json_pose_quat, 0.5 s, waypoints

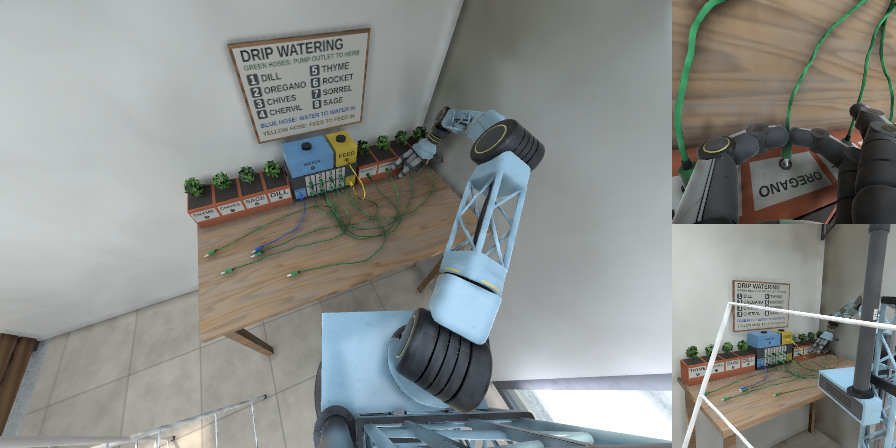R 886 -197 849, -7 35 -93, -39 85 35, 0, tips 0 -7 158, 30 94 176, 0 15 159, -30 94 177. Base. Head -2 54. Camera 14 201 1605, 59 -2 -81, -3 -100 0
{"arm": {"position": [0.886, -0.197, 0.849], "rotation": [0.001, -0.204, 0.962, 0.180], "gripper": 0.000, "thumb": [0.000, -0.007, 0.158], "index": [0.030, 0.094, 0.176], "middle": [0.000, 0.015, 0.159], "ring": [-0.030, 0.094, 0.177]}, "base": [0.000, 0.000, 0.000], "head": [-0.028, 0.938]}

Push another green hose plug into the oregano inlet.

{"arm": {"position": [0.892, -0.192, 0.858], "rotation": [0.030, -0.207, 0.959, 0.189], "thumb": [0.000, -0.002, 0.154], "index": [0.030, 0.095, 0.176], "middle": [0.000, 0.005, 0.154], "ring": [-0.030, 0.094, 0.176]}, "base": [0.000, 0.000, -0.001]}
